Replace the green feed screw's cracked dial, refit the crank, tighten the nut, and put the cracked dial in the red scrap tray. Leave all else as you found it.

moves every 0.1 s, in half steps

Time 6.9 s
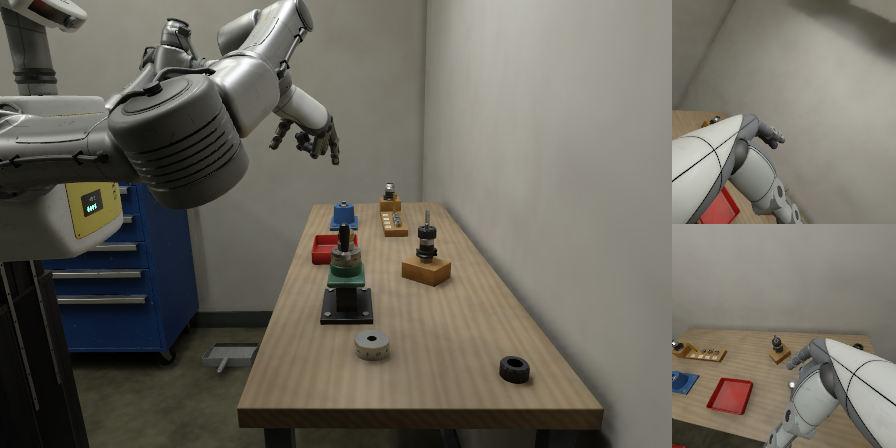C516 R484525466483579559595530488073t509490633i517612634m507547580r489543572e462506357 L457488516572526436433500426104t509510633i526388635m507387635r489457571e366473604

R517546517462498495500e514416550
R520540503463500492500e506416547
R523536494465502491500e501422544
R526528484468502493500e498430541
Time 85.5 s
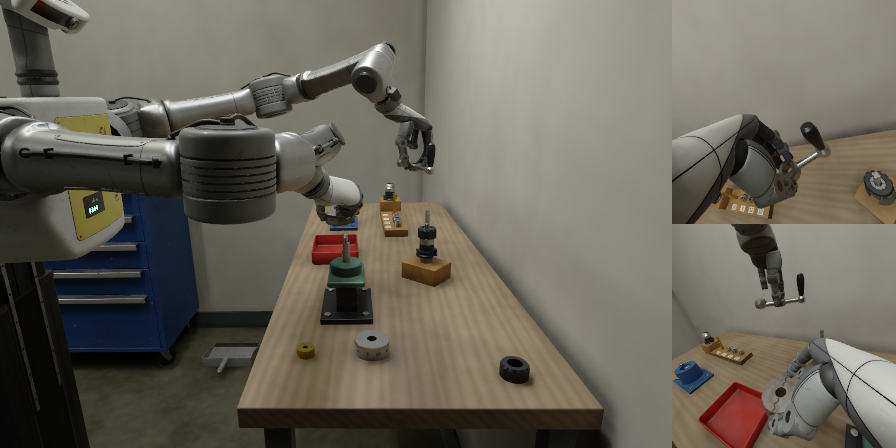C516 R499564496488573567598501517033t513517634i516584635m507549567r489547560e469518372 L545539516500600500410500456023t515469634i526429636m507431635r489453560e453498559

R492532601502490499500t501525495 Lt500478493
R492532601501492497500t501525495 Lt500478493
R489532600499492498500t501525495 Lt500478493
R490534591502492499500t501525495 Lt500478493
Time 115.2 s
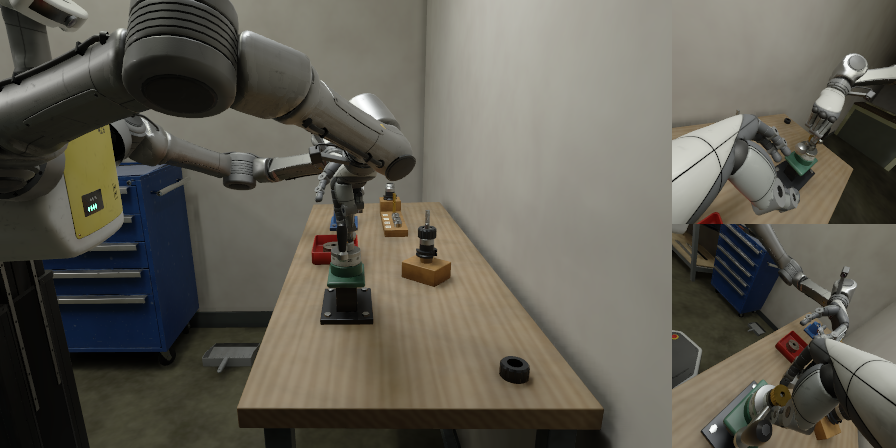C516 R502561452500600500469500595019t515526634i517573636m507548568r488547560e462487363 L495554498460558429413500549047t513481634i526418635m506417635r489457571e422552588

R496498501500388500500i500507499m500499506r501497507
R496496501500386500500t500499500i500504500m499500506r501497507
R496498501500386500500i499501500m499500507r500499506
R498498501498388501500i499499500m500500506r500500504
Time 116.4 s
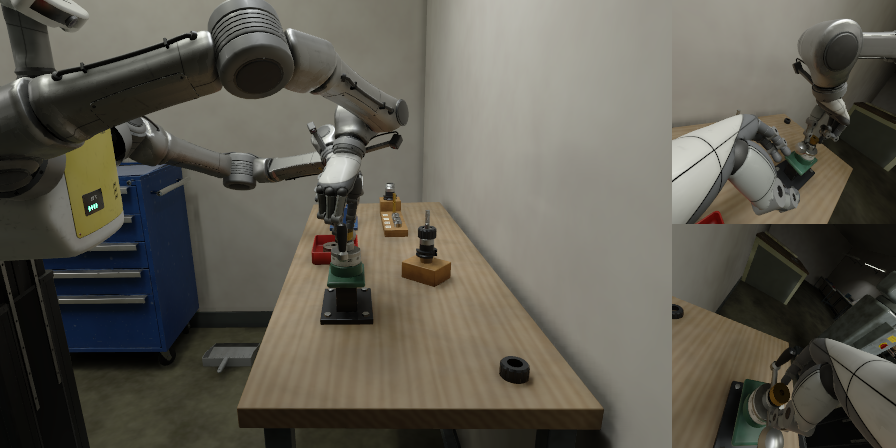C516 R502561453500600501467501406022t514524634i516578636m507547580r489544571e469482410 L495554498460557429413500549047t513481634i526418635m506417635r489457571e422552588

R499496498498388501500e482450498
R497498499499388498500
R495496498499388498500
R497496497500388500500
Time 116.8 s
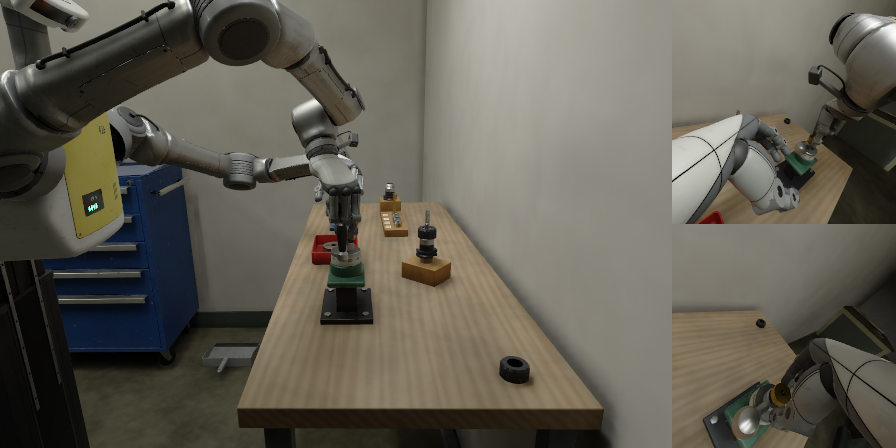C516 R502561453500600500538500408022t514524634i516578636m507547580r489544571e465471405 L495554498460557429413500549047t513481634i526418635m506417635r489457571e422552588

R499496498500388500500
R499498496502390499500
R497498497502390499500
R497498497502390499500
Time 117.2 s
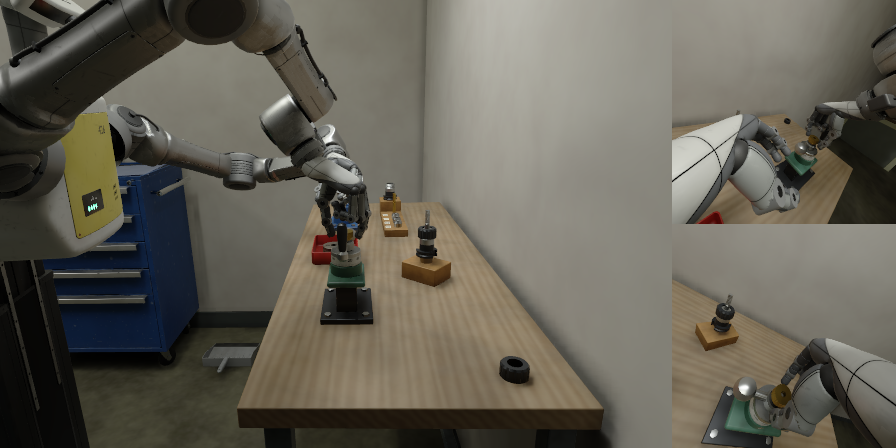C516 R502561453500600499597500477022t514524634i516578636m507547580r489544571e462466388 L495554498460557429413500549047t513481634i526418635m506417635r489457571e422552588

R497498497502390499500t500502500i500497500
R497500497503390501500t501505500i500495500
R499498496503396501500i500495500e478524416
R501498496503418501500t501504500i500494500
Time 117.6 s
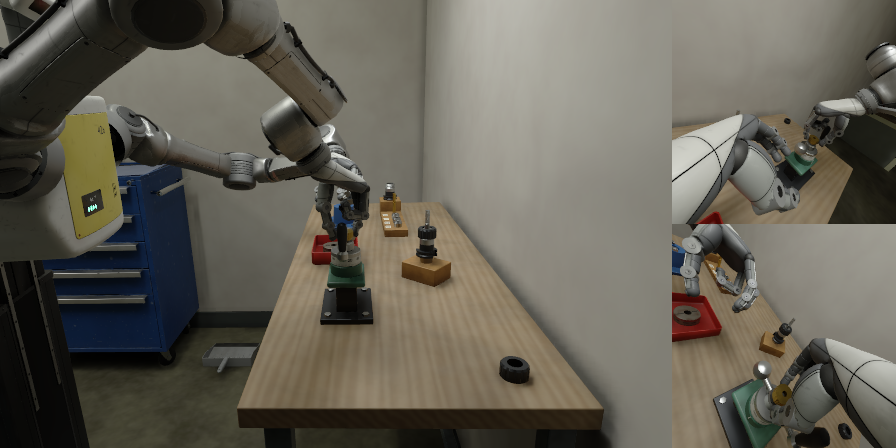C516 R501561452500600498585501552016t515528634i516574636m507547580r489544571e457470368 L495554498460558429413500549047t513481634i526418635m506417635r489457571e422552588

R502496499504444501500t501504500i500499500
R500498500504474501500
Rt500500499i500497499
R499498498503500501500t501507498i501490498m500500499r500500499
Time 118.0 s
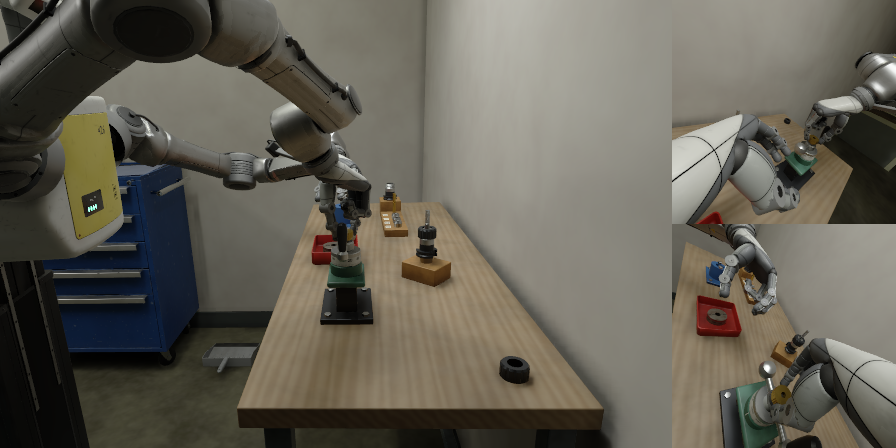C516 R502561453500600500575500567014t515529634i516573636m507547580r489544571e456473362 L495554498460558429413500549047t513481634i526418635m506417635r489457571e422552588

Rt501513497i502484496m500500496r500500497
Rt501517496i502482495
R497498499500508500500t501517495m500500497r500500497
R497500499500528500500t501517495m500500497r500500497e504478528
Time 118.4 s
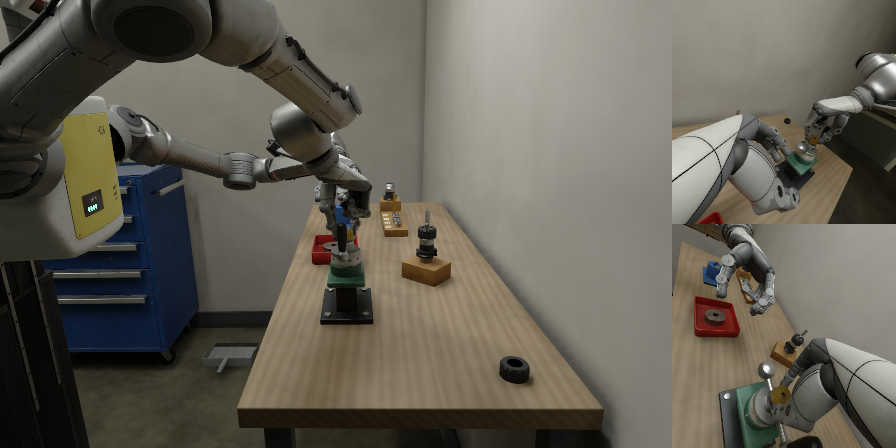C516 R502561453500600500578500563012t515530634i516571635m507547576r489544567e456473362 L495554498460558429413500549047t513481634i526418635m506417635r489457571e422552588

R497500499500552500500t502517495m500500497r500500497
R497498499498580501500t501517495m500500497r500500497e516476562
R497498499498602501500t501516496i503483495m500500497r500501497
R497500499499612498500t501516496m500500497r500501497
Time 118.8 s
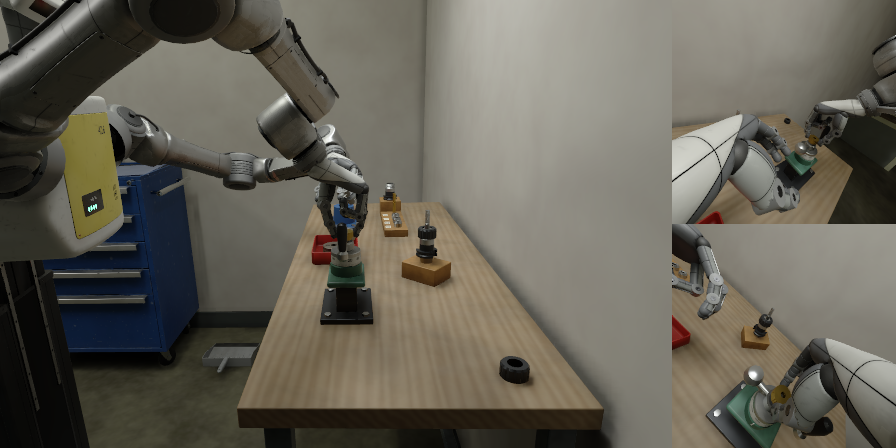C516 R502561453499600501600501506012t515531634i516571635m507547572r489544563e459467374 L495554498460558429413500549047t513481634i526418635m506417635r489457571e422552588

R497498499497614499500t501516496m500500497e528494611
R496498499498614501500t501516495m500501497r500501498
R496500499498612501500t501517495
R495500498498612501500t501516495m500501498r500501499e522526594
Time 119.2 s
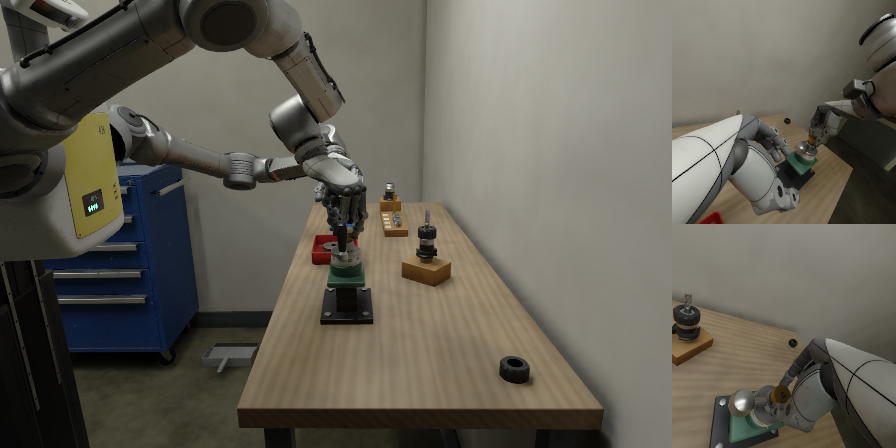C516 R502561453500600501572501430012t515531634i517571635m507548568r489545561e463468394 L495554498460558429413500549047t513481634i526418635m506417635r489457571e422552588

R495500498496612501500t501516496r500501499
R496498499498612501500t501516496
R496500499498612501500t501516496
R496500499501612502500t501516496e518556538
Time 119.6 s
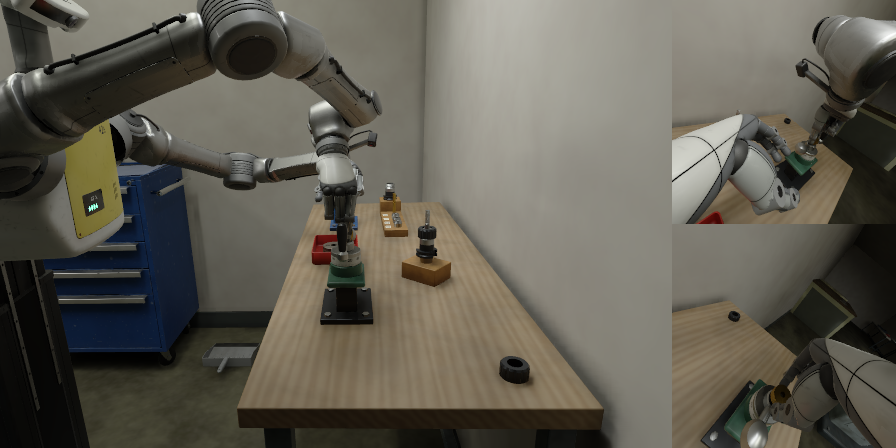C516 R502561452500600500496500400012t515531634i517571635m507548567r489546560e467476408 L495554498460558429413500549047t513481634i526418635m506417635r489457571e422552588

R496500499501610502500t501516495e514550527
R496500499500610500500t501516495
R496498499500612500500t501516495
R496500499503612501500t501515496
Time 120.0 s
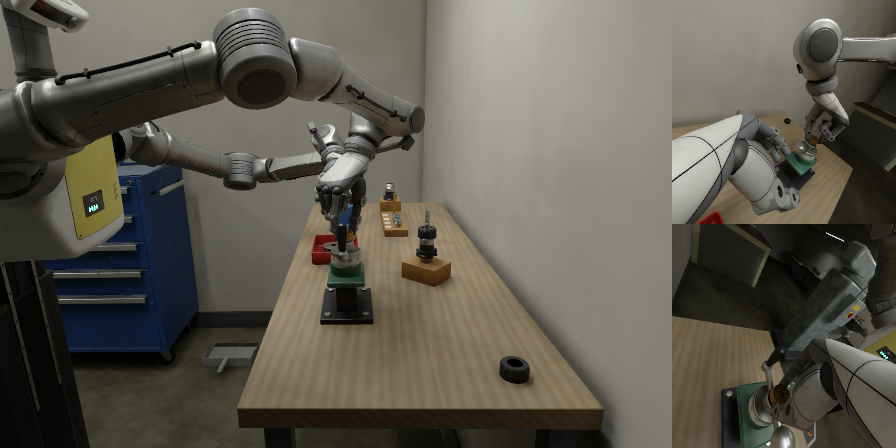C516 R502561453500600499423500436012t515531634i517571636m507548567r489546560e470486409 L495554498460558429413500549047t513481634i526418635m506417635r489457571e422552588

R496500499502610499500t501516496
R495500498502610499500t501516496e506526440
R496500499502612499500t501516495
R497498499502612499500t502517495
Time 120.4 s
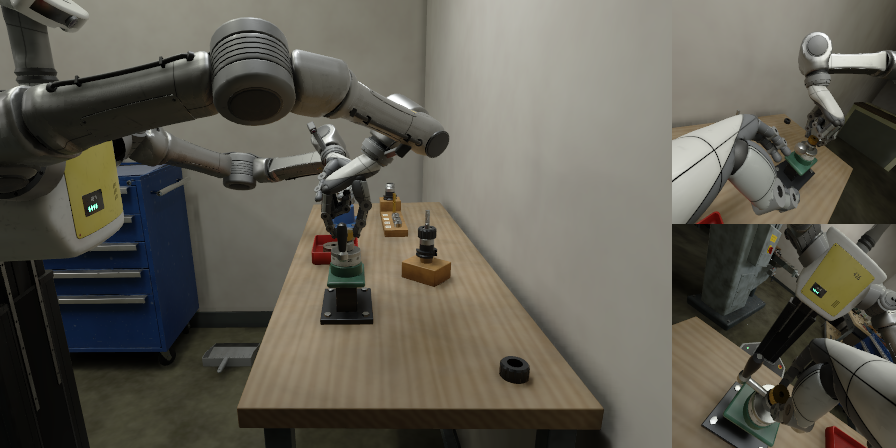C516 R502561453501600499401501513013t515530634i517570635m507548567r489546560e472491396 L495554498460558429413500549047t513481634i526418635m506417635r489457571e422552588

R497498499503612501500t501516496i501485496
R497498499503612501500t501511497i501491497
R497498499502610499500t501507498i500494498e469478403
R497500499502610499500t501509498m500500501
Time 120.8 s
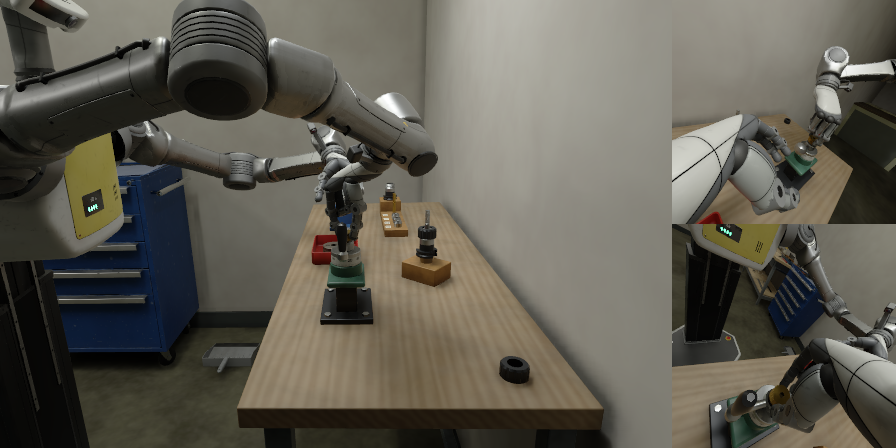C516 R502561453500600499434501575014t515529634i517570635m507548567r489546560e467488375 L495554498460558429413500549047t513481634i526418635m506417635r489457571e422552588

R497498499502612499500t501511497i501492498
R497498499502612499500t501513497i501491498
R497498499501604497500t501509498i501494499
R496498499501582497500t500502500i500498500
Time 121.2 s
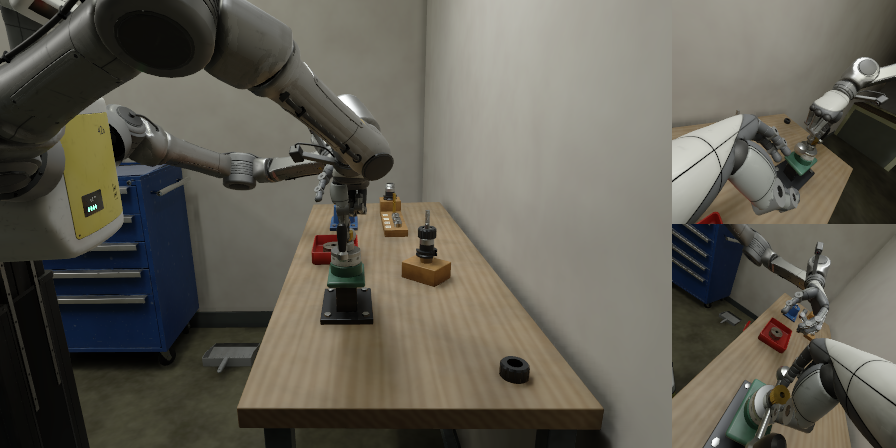C516 R502561452499600499517501599014t515529634i516570635m507548568r489546560e458476363 L495554498460558429413500549047t513481634i526418635m506417635r489457571e422552588

R496498499501550497500t500499500i500500499
R497498499501500497500t500499500
R499500498499456498500t500499500i500501500
R501502496500420500500t500499500
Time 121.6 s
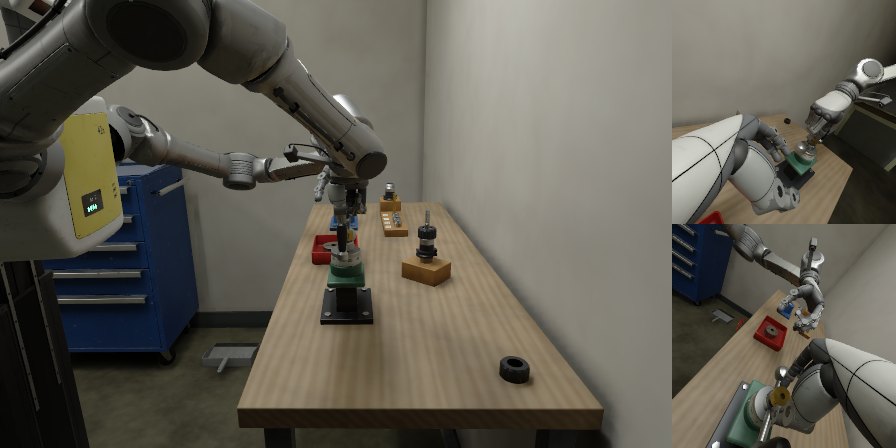C516 R502561453500600500509500600017t515527634i516572635m507548568r489546560e457475362 L495554498460558429413500549047t513481634i526418635m506417635r489457571e422552588

R499500498500396500500t499496500i500504501m500500499e543574531
R497500499500388500500i500504500
R496498501500386500500
R496498501498386501500m500499506r500498505
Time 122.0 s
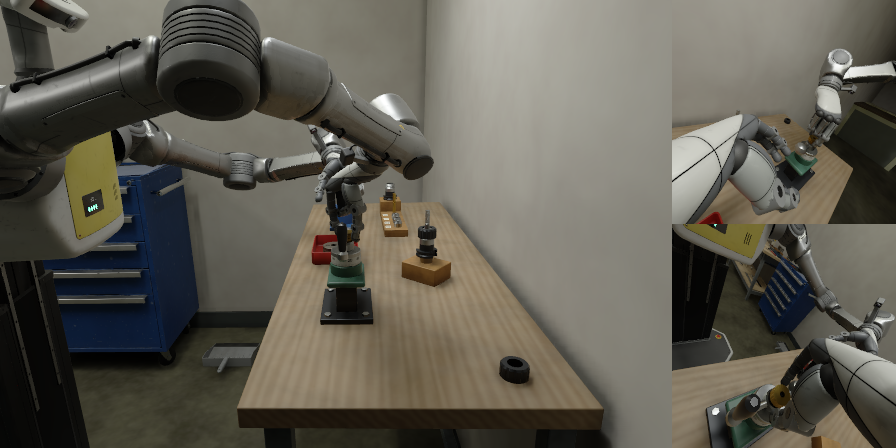C516 R502561452501600501433500575023t514523634i516576635m507548568r489546560e466488371 L495554498460558429413500549047t513481634i526418635m506417635r489457571e422552588

R496498501498386501500t500501500i500501500r500497507
R496498501498386501500t500501500i500501500m500500506r500497507
R496498499497388499500m499500506r500499506
R496498499497388499500m499500506e510496609
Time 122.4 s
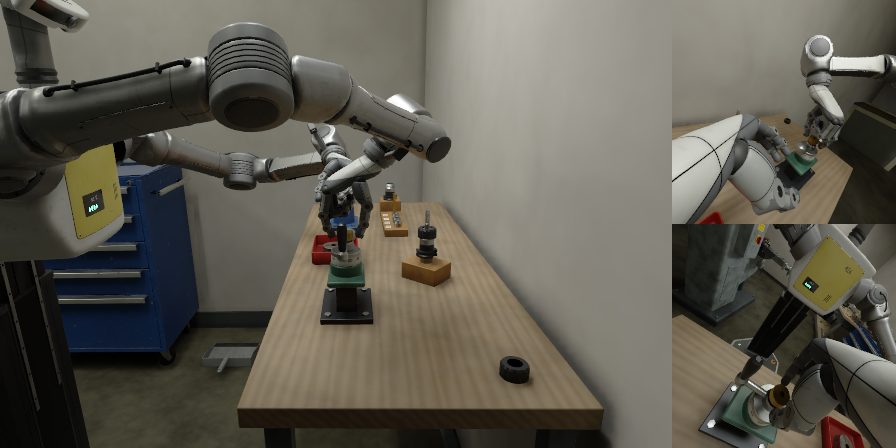C516 R502561453500600502400500502022t514524634i516577635m507547576r489543569e472492392 L495554498460558429413500549047t513481634i526418635m506417635r489457571e422552588

R497498499496386499500m500499504r500501503
R497496499496386499500m500500502
R497498499497386499500m500500501r500500501
R497496497497388499500m500500501
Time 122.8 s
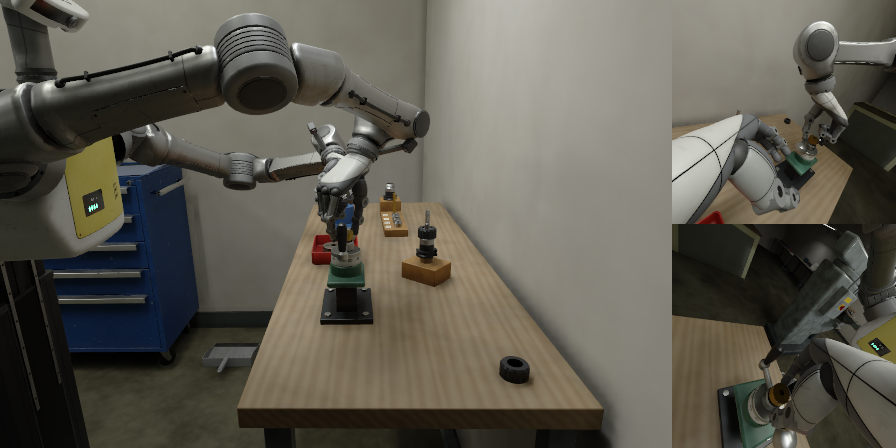C516 R502561453499600502432501427022t514524634i516577635m507547579r489543571e471488407 L495554498460557429413500549047t513481634i526418635m506417635r489457571e422552588

R497496497497388497500
R497496497497386497500e483448512
R499496496497386499500
R499496496499388498500
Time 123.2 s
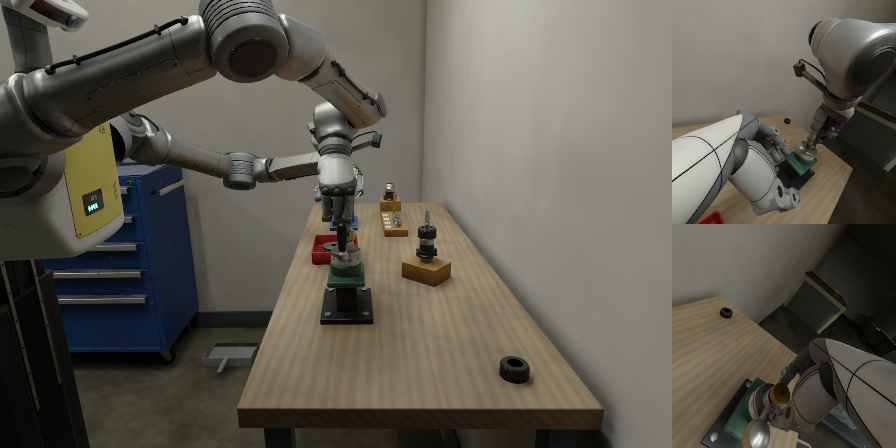C516 R502561453499600500498500400022t514524634i516577635m507547580r489543571e468477409 L495554498460557429413500549047t513481634i526418635m506417635r489457571e422552588

R499498498499388498500e481454466
R499496498499388498500
R497496497500390500500
R497496497500390500500
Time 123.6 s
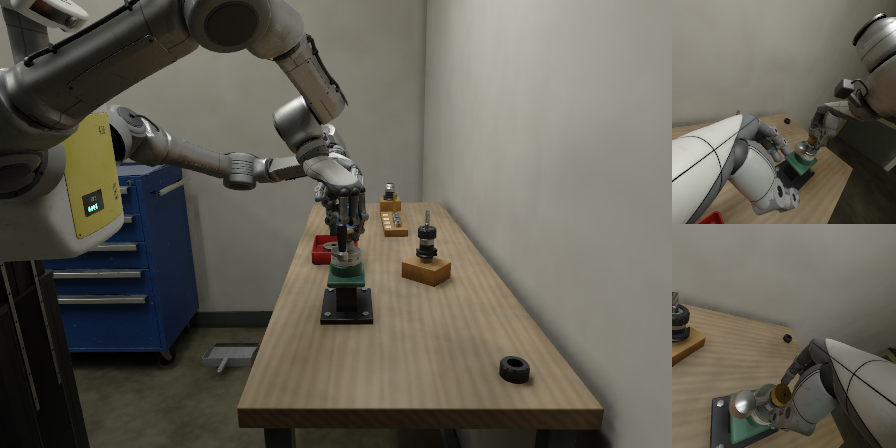C516 R502561453499600500573500431022t514524634i516577635m507547580r489543571e464468398 L495554498460557429413500549047t513481634i526418635m506417635r489457571e422552588

R499496496502390499500e480484411
R499498496502390499500
R497498497502390499500t501503500i500498500
R497498497502390499500t501506500i500496500
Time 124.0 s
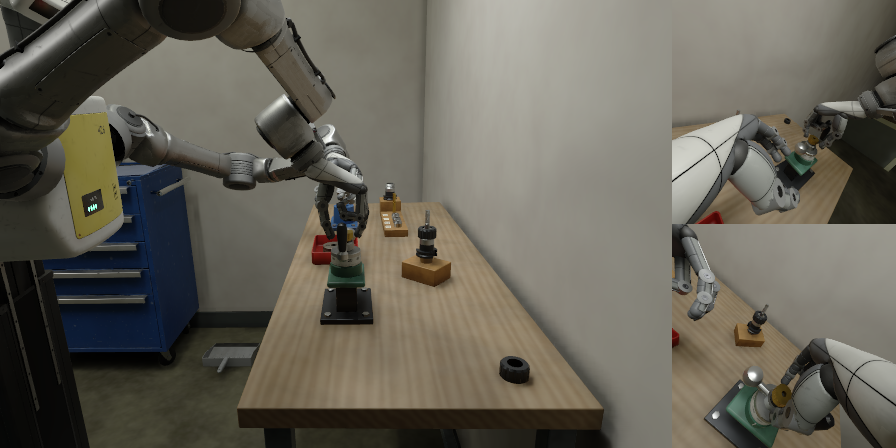C516 R501561453500600499598501518020t514526634i516577635m507547580r489543571e459466378 L495554498460558429413500549047t513481634i526418635m506417635r489457571e422552588

R499498496503396501500i500496500e480522416
R501498496504418501500t501505500i500496500
R501498497504444501500t501504500i499500500
R502498499503472501500t500500499i500499500
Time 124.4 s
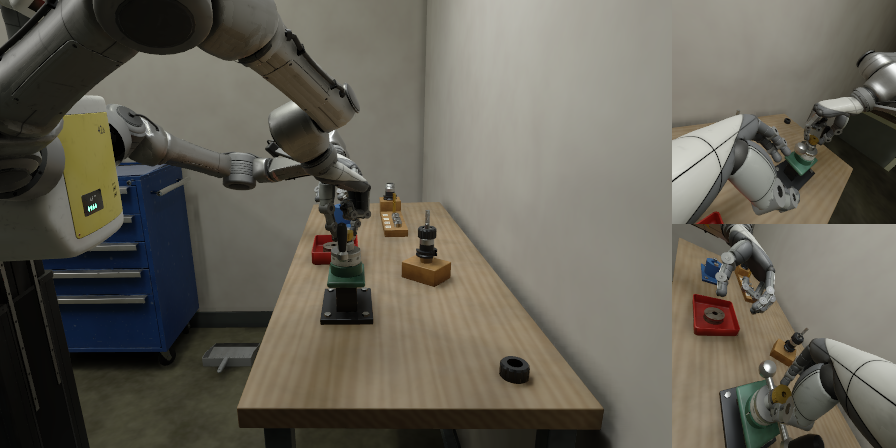C516 R501561452500600499575501566014t515530635i516574636m507547580r489543571e456471364 L495554498460558429413500549047t513481634i526418635m506417635r489457571e422552588

Rt501506498i501493498m500500499r500500499
Rt501513496i502486496m500500497r500500497
R497500499502502499500t501517495i502484495m500500496
R497498499t502517495i502486496r500500497
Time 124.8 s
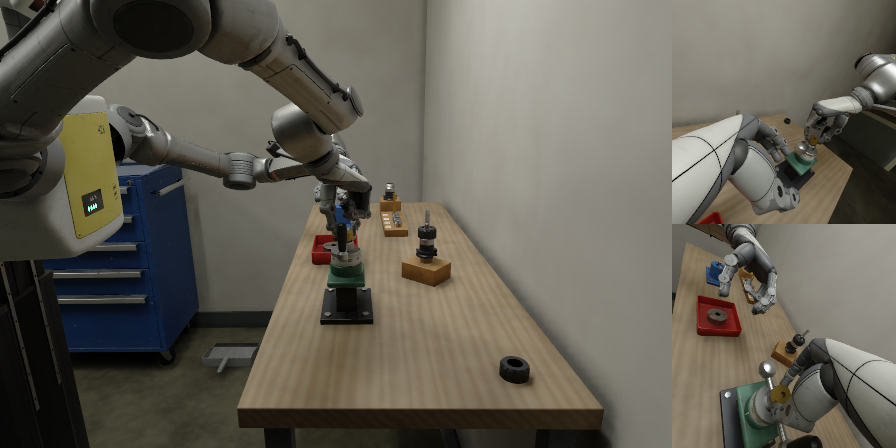C516 R502561452500600500575500567012t515531634i517571634m507547576r489543569e456472362 L495554498460558429413500549047t513481634i526418635m506417635r489457571e422552588

Rt501517496m500500497r500500497
R497498499500506500500t501516496m500500497r500500497
R497498499500526500500t501516496m500500497r500500497e502478529
R498500501501552502500t501516495m500500497r500501497e506472547
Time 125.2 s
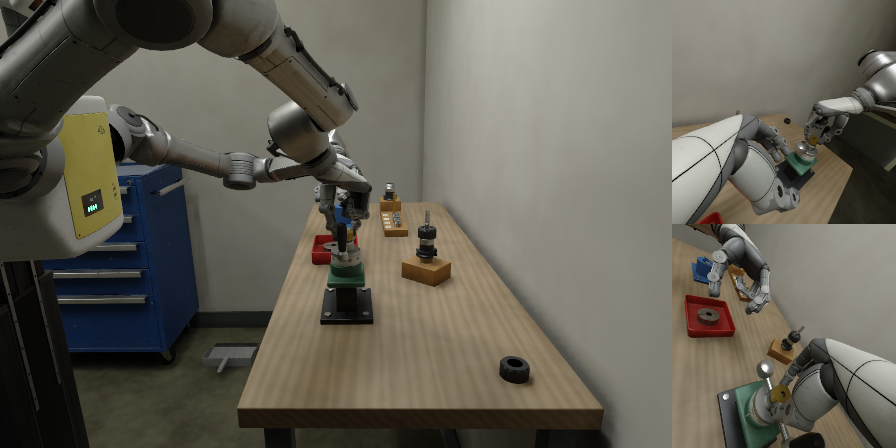C516 R502561452500600500583500556011t515531634i517571635m507547573r489543565e456470364 L495554498460558429413500549047t513481634i526418635m506417635r489457571e422552588

R498500501498582501500t501516495m500500497r500501497
R498498501497602499500t501516495m500500497r500501497
R498498501499612498500t501515496m500501497
R500498500499614498500t501515496r500501498
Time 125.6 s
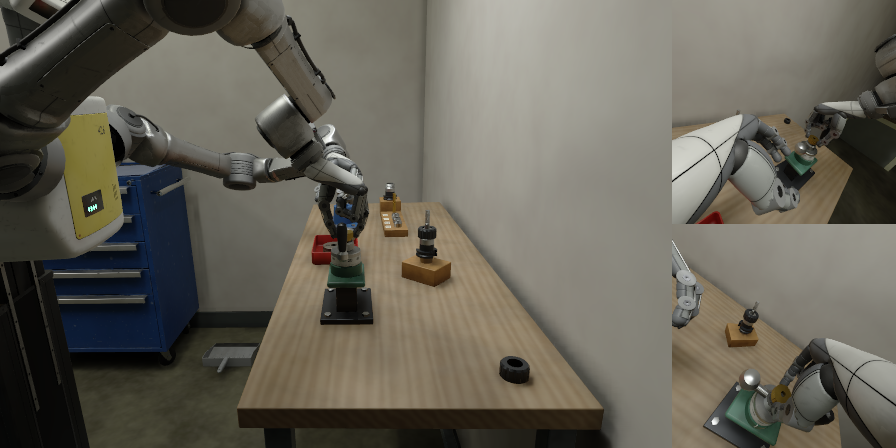C516 R502561453499600501600501496011t515532634i517571635m507547569r489545562e459465380 L495554498460558429413500549047t513481634i526418635m506417635r489457571e422552588

R497498499497614499500t501516495m500501499
R497498499496614501500t501516495m500501499r500502499
R497498499498612501500t501516495
R497498497498612501500t501516495e521536580
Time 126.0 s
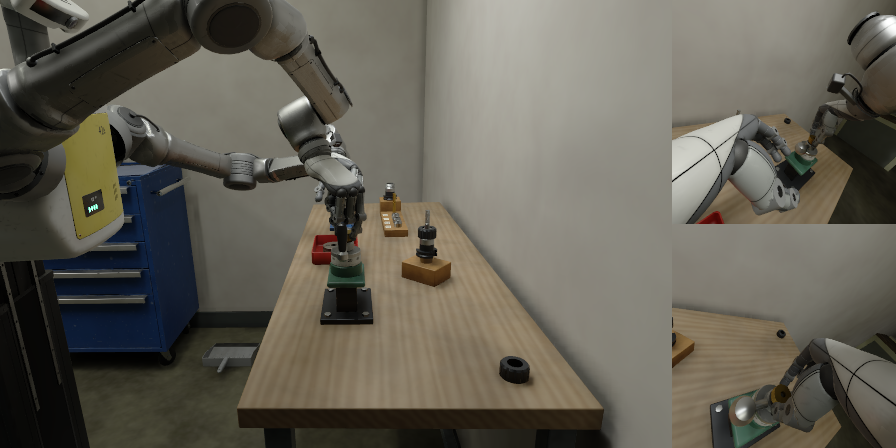C516 R502561453500600501556501417012t515532634i517571635m507548568r489547560e464468400 L495554498460558429413500549047t513481634i526418635m506417635r489457571e422552588

R495498498498612501500t501516495
R496498499498612501500t501516495
R495500498500612500500t501515496
R495498498501612502500t501515496
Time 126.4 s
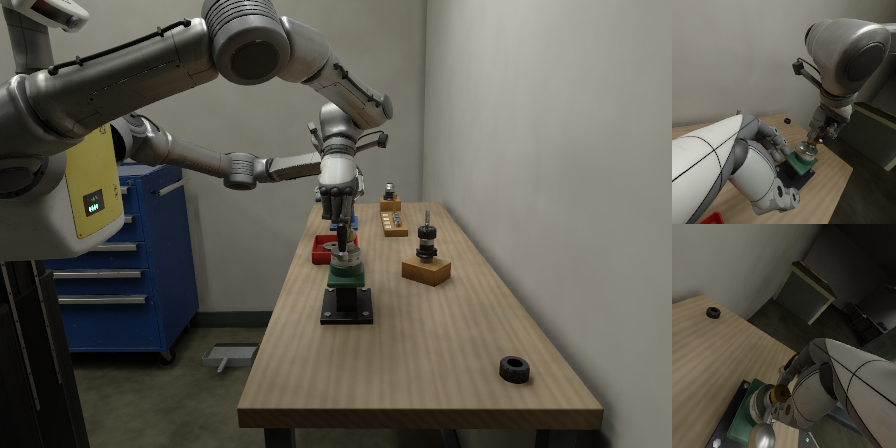C516 R502561453501600500475500403012t516532634i517572635m507549568r489547560e468477410 L495554498460558429413500549047t513481634i526418635m506417635r489457571e422552588

R495498498501610502500t501515496i501485496
R495500498500610500500t501515496
R496498499500610500500t501515496e511544479
R496498499502610499500t502516495
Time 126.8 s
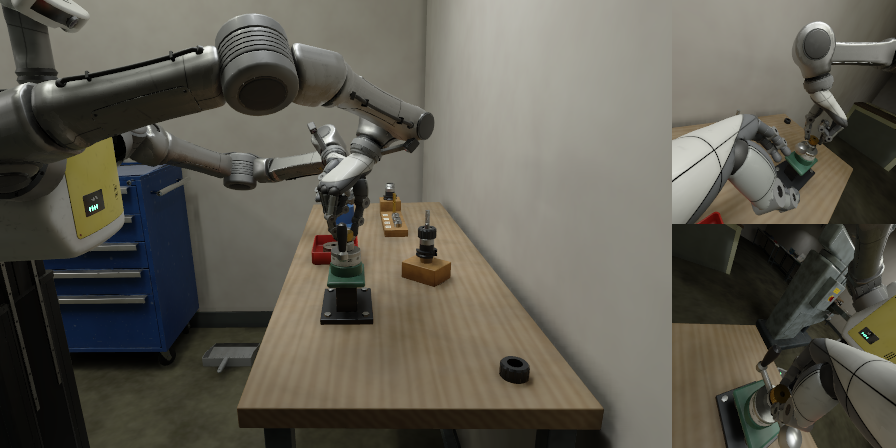C516 R502561452500600499412500452012t515532634i517571635m507549568r489547560e471488408 L495554498460558429413500549047t513481634i526418635m506417635r489457571e422552588

R496500499502610499500t502516495i502486496
R496500499503612501500t502516495
R496498499502612499500t502516495
R496498499502612499500t501516495
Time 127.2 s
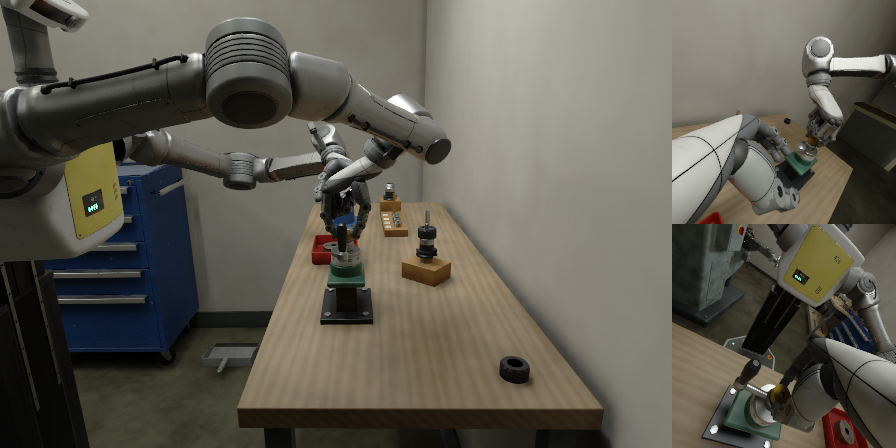C516 R502561452500600499406501533013t515531634i517571635m507549568r489547560e471491391 L495554498460558429413500549047t513481634i526418635m506417635r489457571e422552588

R496498499502610499500t502517495
R496498499504610499500t502517495
R496498501504612499500t502517495
R498498501502612499500t502517496i501488497
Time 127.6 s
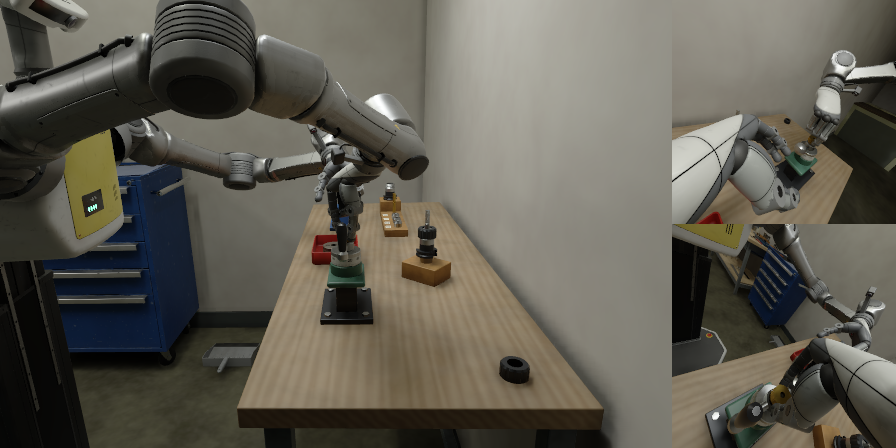C516 R502561452500600499451501587013t515530634i517570635m507549568r489547560e465487370 L495554498460558429413500549047t513481634i526418635m506417635r489457571e422552588

R498498501502610499500t502517496
R498498501502604499500t501511497i500492498
R498498501504584499500t500503499i500498499
R498498501501550497500t500499500i501500500
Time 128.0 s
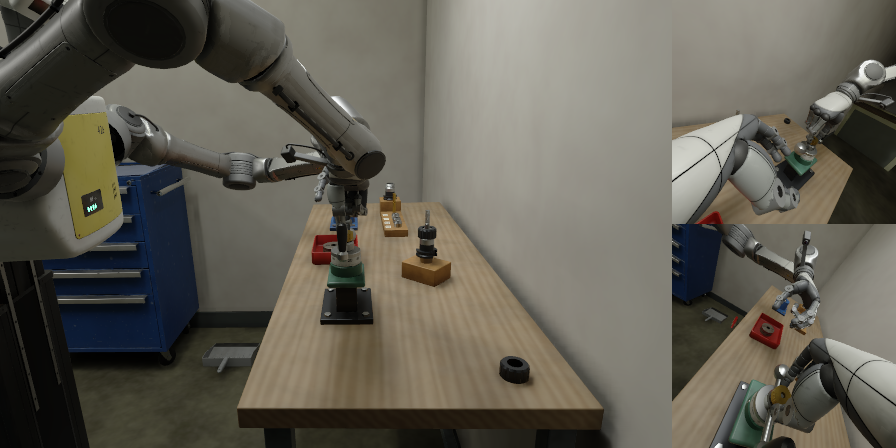C516 R502561452499600500527500596014t515529634i517571635m507549568r489547560e457474362 L495554498460558429413500549047t513481634i526418635m506417635r489457571e422552588

R498498501499500498500i501500500
R498500501500456500500t500499500i501501500
R501500497500420500500
R501500497500398500500t500498499i500503500
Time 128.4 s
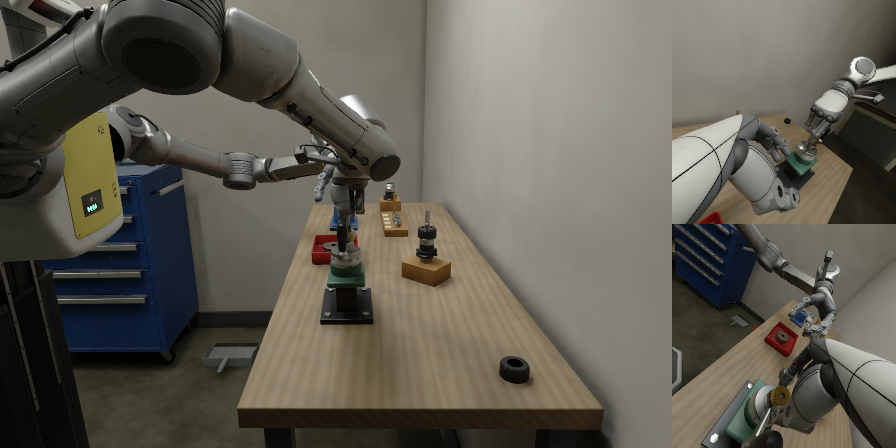C516 R502561452500600499490501599017t515527634i518573635m507549568r489547560e459481362 L495554498460558429413500549047t513481634i526418635m506417635r489457571e422552588

R499500498500388500500e548564561
R496498501500386500500i500502500m500500501
R496496501500386500500t500498500m500499503r500499503
R496498501500386500500i500501500m500499505r500498505
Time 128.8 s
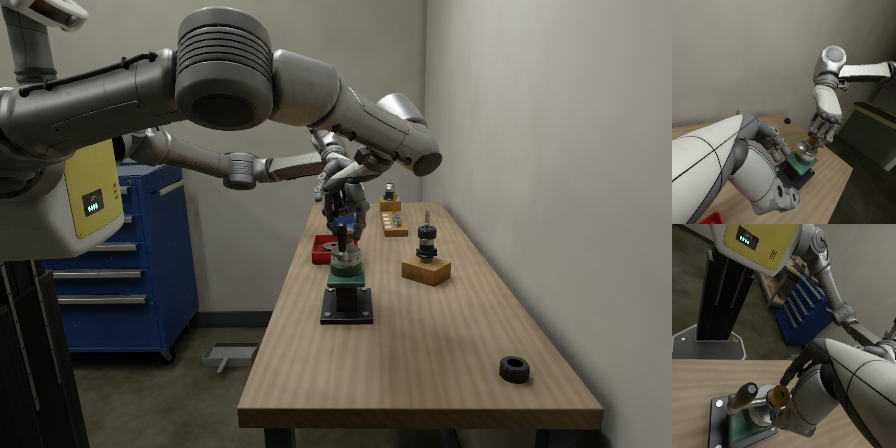C516 R502561452501600501419500559020t514525633i518575635m507548570r489546562e468491376 L495554498460558429413500549047t513481634i526418635m506417635r489457571e422552588

R496500499498386501500t500499501i499501501m500500506r500497507
R497498499496386501500i499502501m500500507r500498506e520512618
R498498501496388501500m500500506r500499505
R496496501497388499500m500499504r500500503
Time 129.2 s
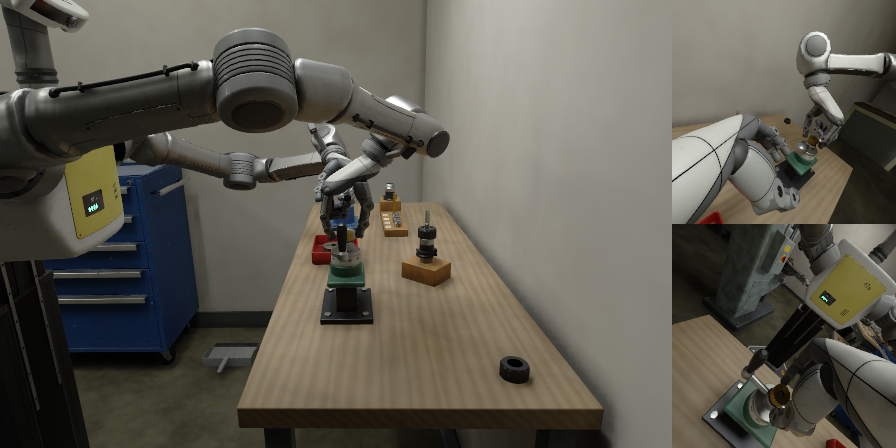C516 R502562453500600501402500481022t514524634i517577636m507547578r489543569e472493397 L495554498460558429413500549047t513481634i526418635m506417635r489457571e422552588

R496496499497386499500m500500502r500500502e495474580
R497496497497386499500m500500502e488452572
R497496497497386499500r500500501
R497496497497388499500e483448534
